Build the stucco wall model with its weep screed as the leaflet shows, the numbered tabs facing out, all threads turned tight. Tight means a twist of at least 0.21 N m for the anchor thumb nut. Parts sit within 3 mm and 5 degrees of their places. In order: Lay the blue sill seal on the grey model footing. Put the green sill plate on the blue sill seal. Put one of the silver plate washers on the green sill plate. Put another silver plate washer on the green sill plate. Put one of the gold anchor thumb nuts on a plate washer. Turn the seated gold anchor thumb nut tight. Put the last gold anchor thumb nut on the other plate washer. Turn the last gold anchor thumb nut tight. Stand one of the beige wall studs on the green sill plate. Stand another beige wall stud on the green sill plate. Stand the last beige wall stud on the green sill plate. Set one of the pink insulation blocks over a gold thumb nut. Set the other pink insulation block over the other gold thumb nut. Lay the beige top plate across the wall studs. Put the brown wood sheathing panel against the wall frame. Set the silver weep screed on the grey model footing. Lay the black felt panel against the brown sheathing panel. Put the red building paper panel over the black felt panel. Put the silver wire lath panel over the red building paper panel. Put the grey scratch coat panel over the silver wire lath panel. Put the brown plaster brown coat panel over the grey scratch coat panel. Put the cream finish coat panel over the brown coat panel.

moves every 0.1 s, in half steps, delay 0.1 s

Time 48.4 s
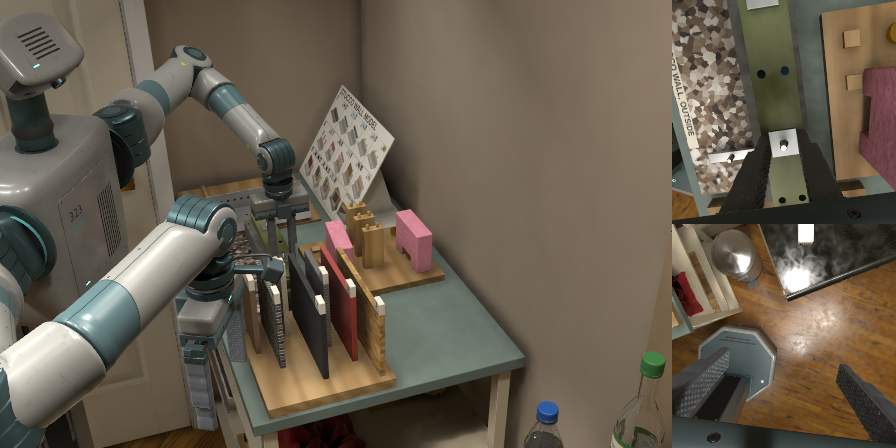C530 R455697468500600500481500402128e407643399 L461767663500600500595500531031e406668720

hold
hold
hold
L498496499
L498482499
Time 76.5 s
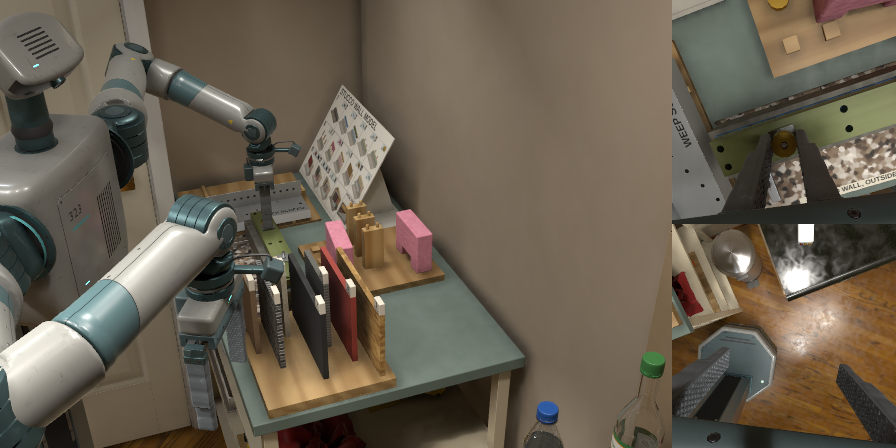C530 R455697468500600500481500402128e407643399 L449765701500600500506500400028e373664720

hold
hold
hold
L497498497500456500510e501510498
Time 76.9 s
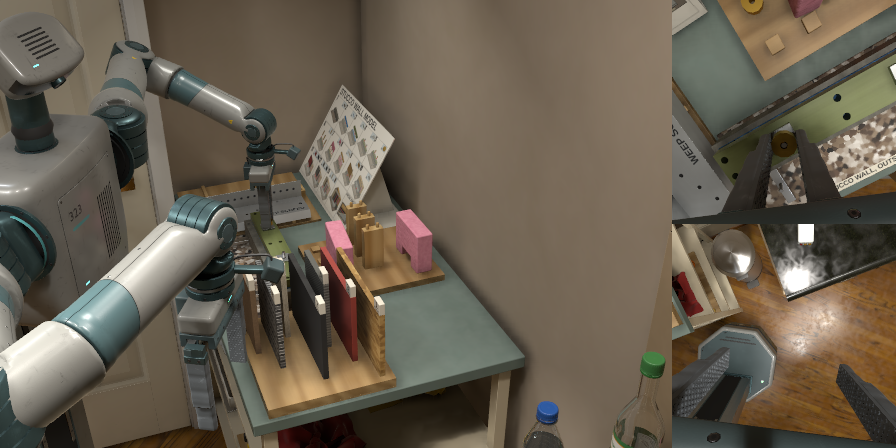C530 R455697468500600500481500402128e407643399 L449765701500600500494500400028e373663720

L497498497500410500509e498514499
L497498497500370500500e497522497
L498498499500354500500
L497498500500350500500e496516499
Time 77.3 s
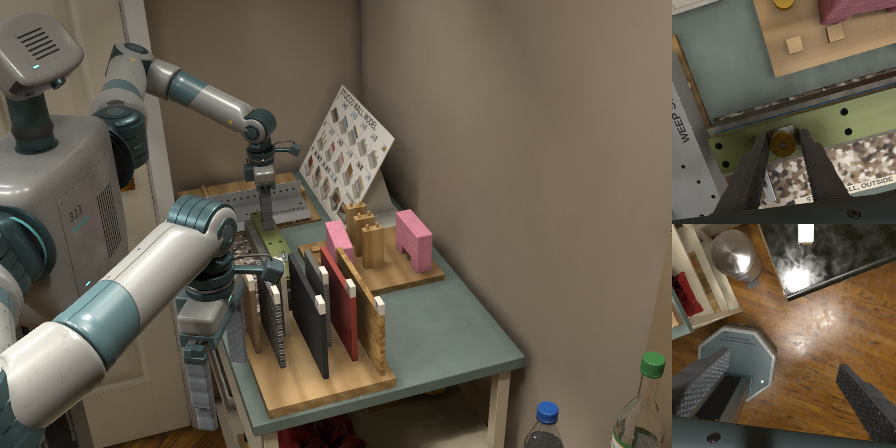C530 R455697468500600500481500402128e407643399 L449765700500600500527500404037e373665720

L497500500500348500500e496516499
L497498500500348500500e494522498
L498498499500348500500
L498498499500348500500e494524498
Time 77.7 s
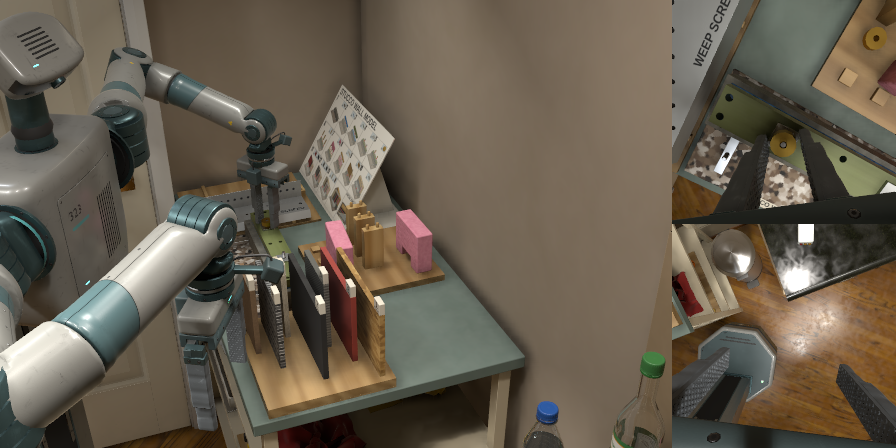C530 R455697468500600500481500402128e407643399 L449765701500600500588500452037e372668719

L498498499501348498500
L498498499501348498500e494522498
L498496499501348498500e493524496
L498498499500348500500
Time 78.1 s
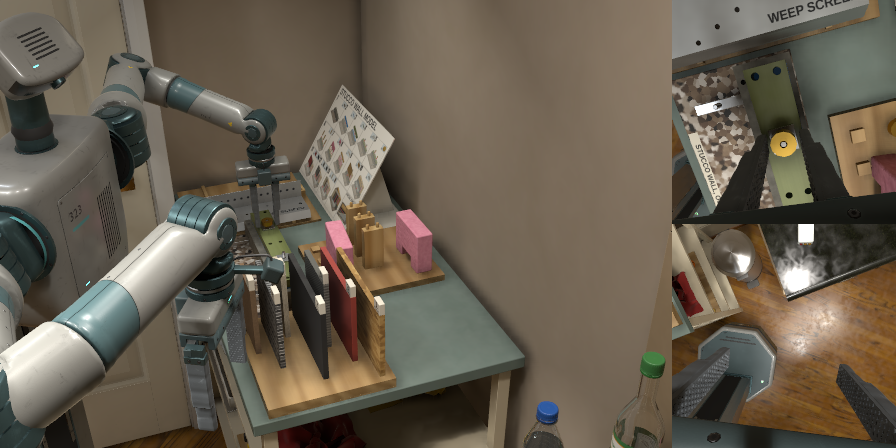C530 R455697468500600500481500402128e407643399 L449765701500600500595500530037e370671719

L498498499500348500500e494522498
L496500499500348500500e495526496
L498498499501346498500
L496498499501346498500e494528495
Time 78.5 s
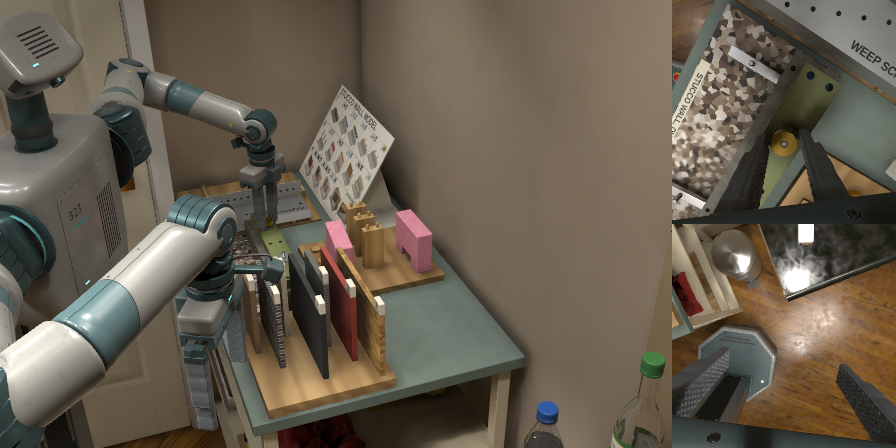C530 R455697468500600500481500402128e407643399 L449765701500600500544500590037e370674718

L498498499501348498500
L498498499500348500500e495526496
L498498499500348500500e494530495
L498498499500348500500
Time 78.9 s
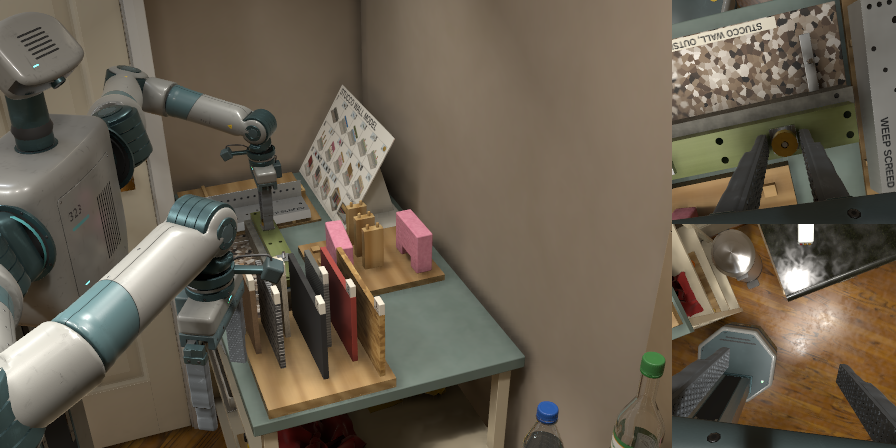C530 R455697468500600500481500402128e407643399 L449765701500600501466499594037e368678718

L497498500500348500500e492532494
L497498500501348498500
L498498499501348498500e494536492
L497498497500348500500
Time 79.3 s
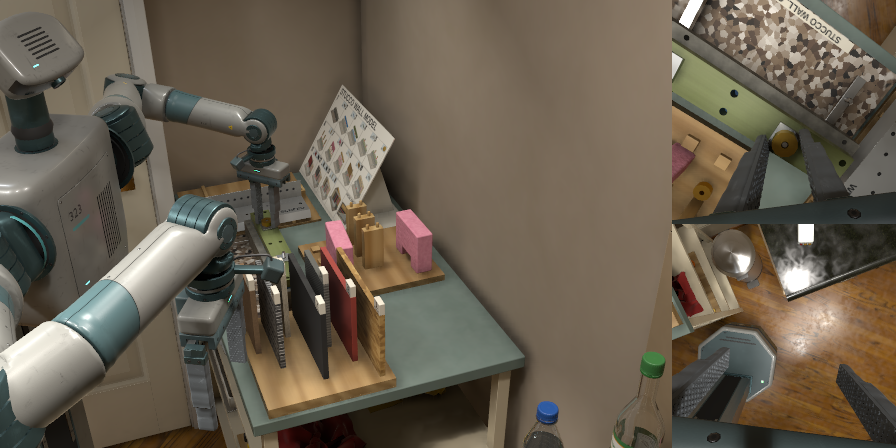C530 R455697468500600500481500402128e407643399 L449765701500600500405500531037e367683717

L498498499500354500500e495538490
L498498499500392500500
L498498499500442500463
L498498499500516500500
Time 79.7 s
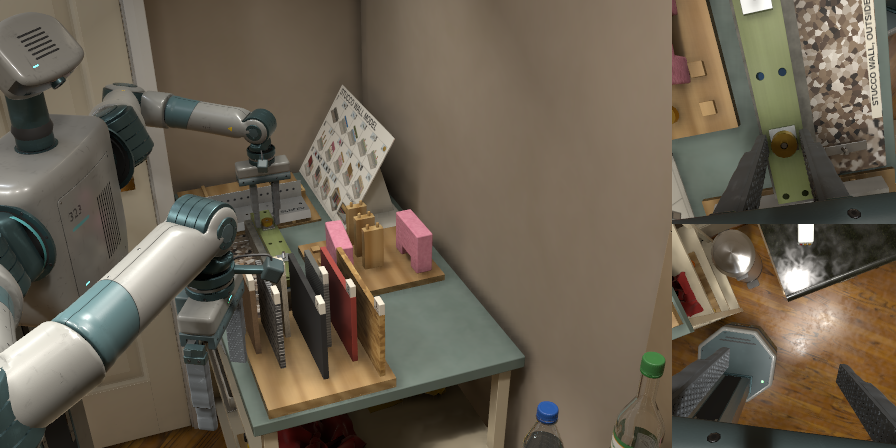C530 R455697468500600500481500402128e407643399 L449765701500600500406500466037e366688715

L498498499500578500500e508480506
L498498499500620500500
L498498499500640500500e506472508
L498498499500648500500
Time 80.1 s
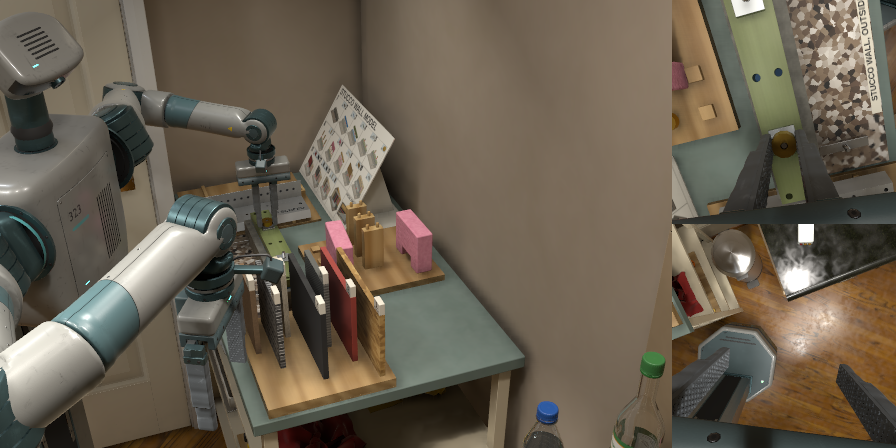C530 R455697468500600500481500402128e407643399 L449765701499600500401499487027e366686716

L498498499500650500500e508474506
L498498499500650500500
L500498500500650500500e510474506
L500498500500650500500
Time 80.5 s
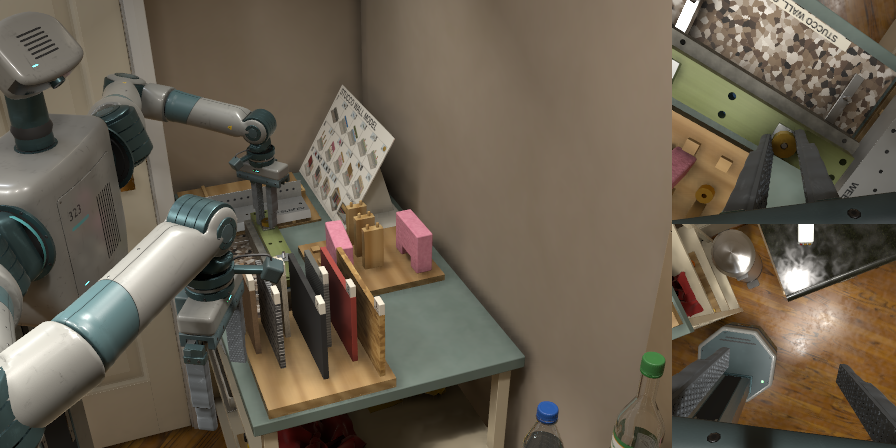C530 R455697468500600500481500402128e407643399 L449765701500600500421499561027e367681717

L500498500500650500500e510472506
L501498498500650500500e510472506
L501498498500650500500e509476505
L501498498500652500500e512476505
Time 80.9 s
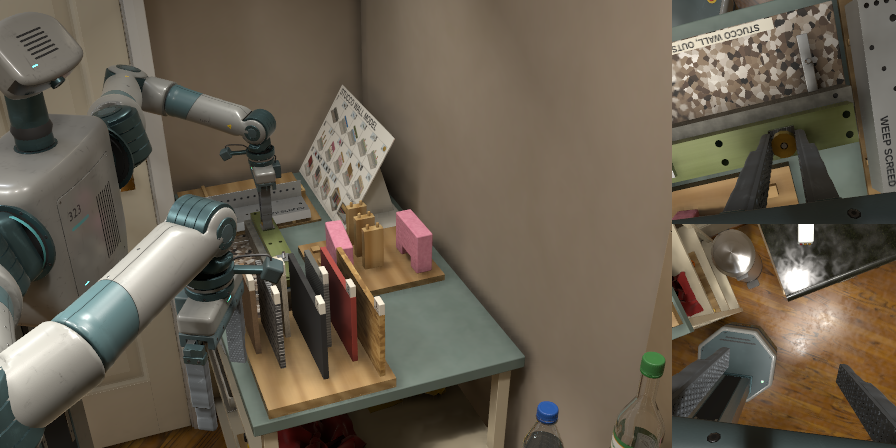C530 R455697468500600500481500402128e407643399 L449765701500600501487499599027e368676718

L500498497500652500500e510480503
L500498497500652500500
L500498497500650500500e510478503
L500498497500650500500e513478503
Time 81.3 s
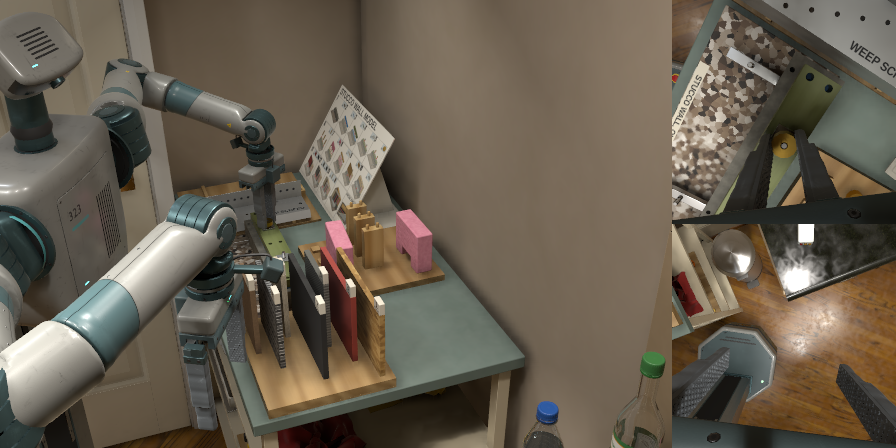C530 R455697468500600500481500402128e407643399 L449765701500600501562499578027e369673719

L500498497499650502500e513484503
L500498497502650501500
L498498496502650501500e513482503
L498498496502650501500
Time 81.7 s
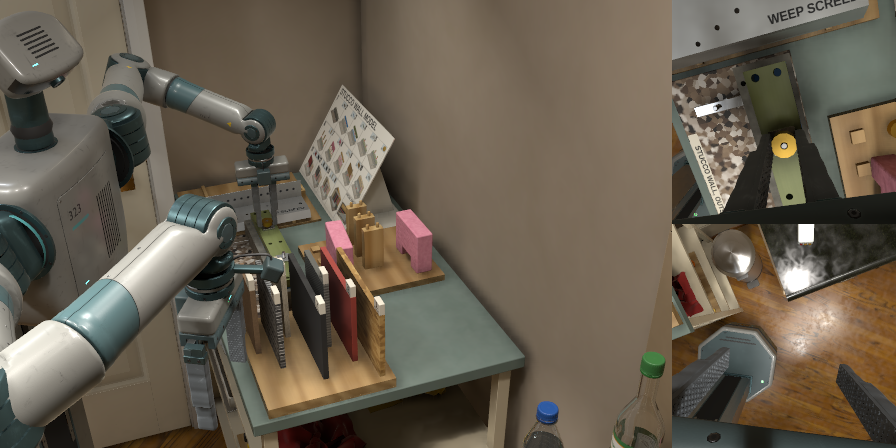C530 R455697468500600500481500402128e407643399 L449765701501600500599499511027e370670719

L498498496502650501500e513482503
L498498496502650501500
L498498496502650501500e514488502
L498498496502652501500
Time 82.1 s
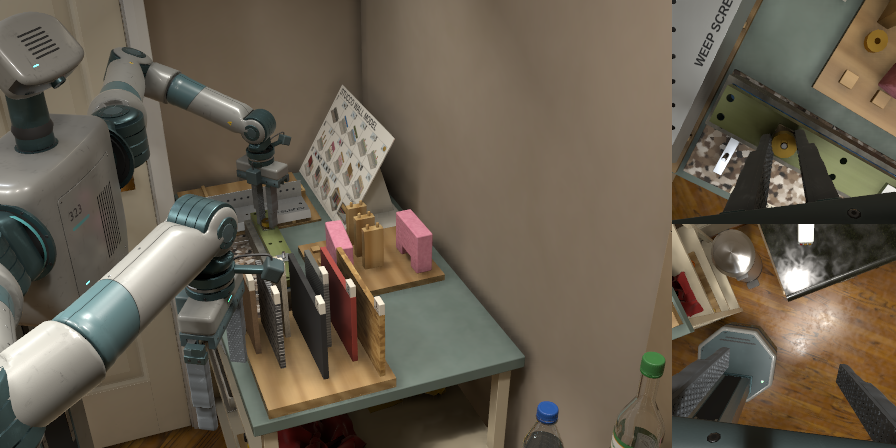C530 R455697468500600500481500402128e407643399 L449765701501600500578499437027e372667719

L498498496502644501500e513486503
L497498497502608501500
L497498497502566501500
L497498497500534500500
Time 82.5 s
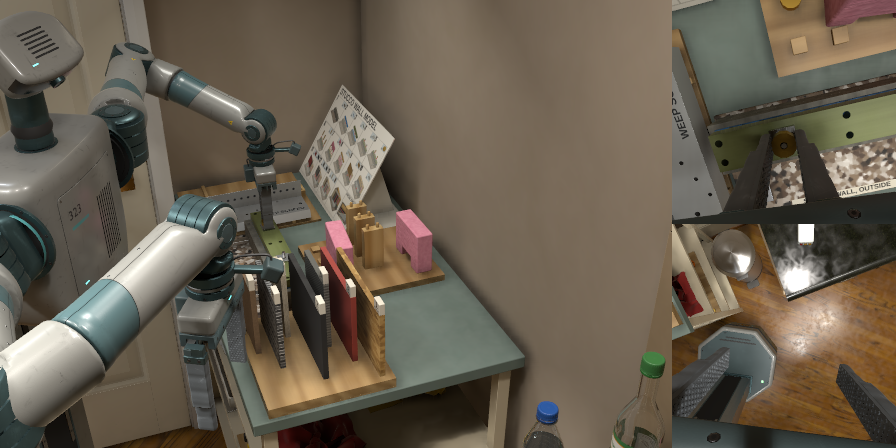C530 R455697468500600500481500402128e407643399 L449765701500600500512500401028e373664720

hold
hold
hold
hold
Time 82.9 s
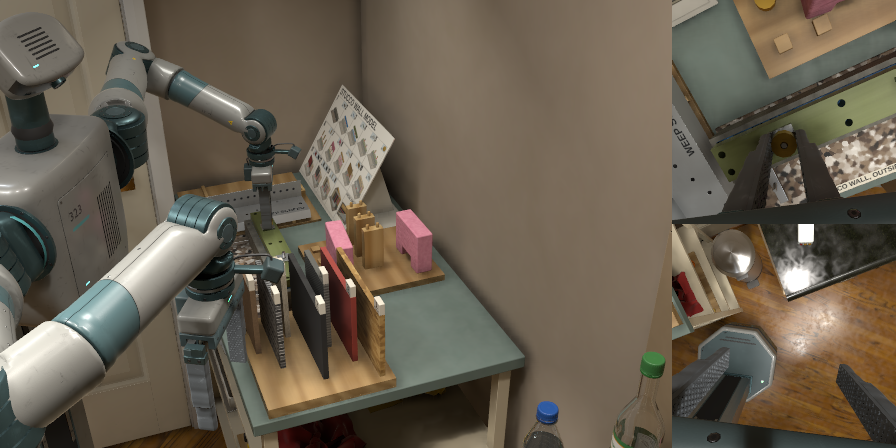C530 R455697468500600500481500402128e407643399 L449765701500600500503500400028e373664720

L498498496500504500510
L498498496500504500509
L498496499500502500500
L497484500
